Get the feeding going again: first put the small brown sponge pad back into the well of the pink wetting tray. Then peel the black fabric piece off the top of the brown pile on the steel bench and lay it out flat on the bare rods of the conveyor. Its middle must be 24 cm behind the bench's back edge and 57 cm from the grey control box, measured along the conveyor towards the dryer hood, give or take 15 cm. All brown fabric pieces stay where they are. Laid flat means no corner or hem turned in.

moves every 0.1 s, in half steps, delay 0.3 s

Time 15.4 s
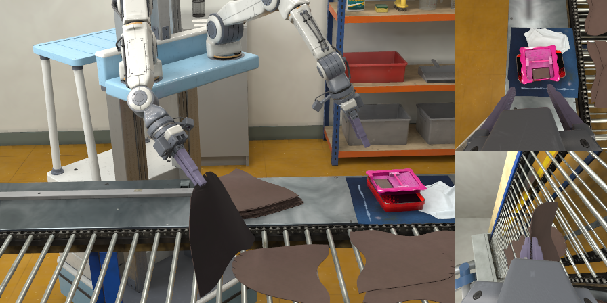C523 R474658576556564447454577544002e431564659 L592675682541591499508496400068e532574732

R392606514
R392606514504496505500
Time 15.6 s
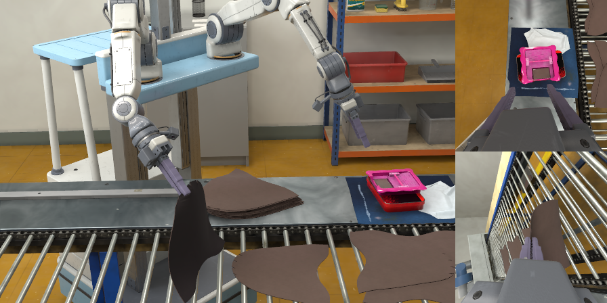C523 R463668578556565449452576544002e426569656 L592675682541591499508496400068e532574732

R391604515504496505500
R391602515504494505500
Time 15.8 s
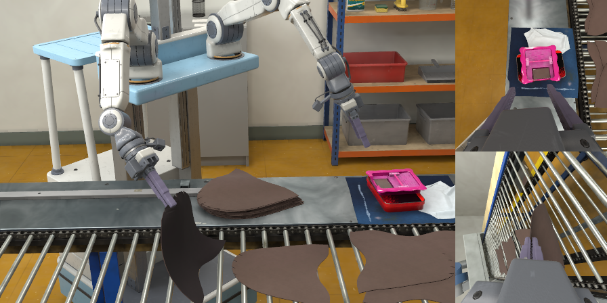C523 R456674578556566450451575544002e420574653 L592675682541591499508496400068e532574732

R389600516
R389596516503496503500
